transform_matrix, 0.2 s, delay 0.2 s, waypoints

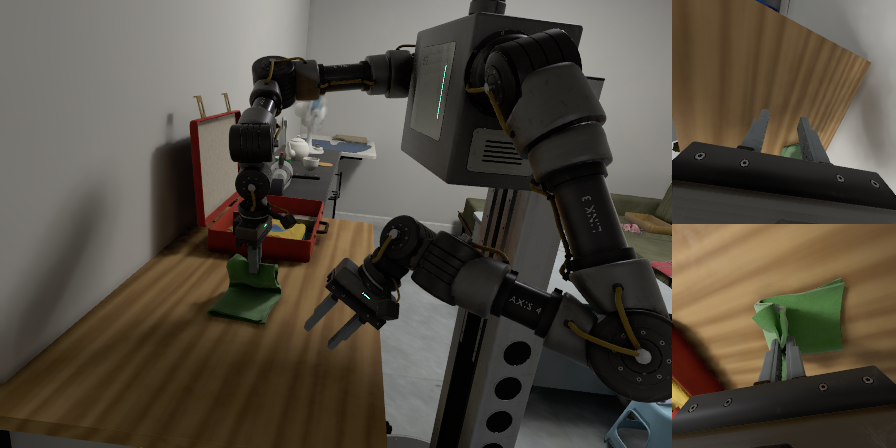R 457 -60 92, -4 -12 -99, 25 96 -13, 7. L 322 251 119, 57 -9 -82, 81 -13 57, 40. Base. Camera 398 898 520, -11 -94 -31, -99 9 10
right matrix: -0.968 0.247 -0.040 0.457 0.250 0.961 -0.122 -0.060 0.009 -0.128 -0.992 0.092; gripper: 0.007
left matrix: 0.151 0.810 0.567 0.322 0.989 -0.125 -0.085 0.251 0.002 0.573 -0.820 0.119; gripper: 0.040
base: 0.000 0.000 0.000

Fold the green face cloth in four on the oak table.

right matrix: -0.970 0.237 -0.050 0.465 0.242 0.956 -0.165 -0.031 0.009 -0.172 -0.985 0.072; gripper: 0.005
left matrix: 0.151 0.810 0.567 0.322 0.988 -0.125 -0.086 0.250 0.001 0.573 -0.819 0.119
base: 0.000 0.000 0.001
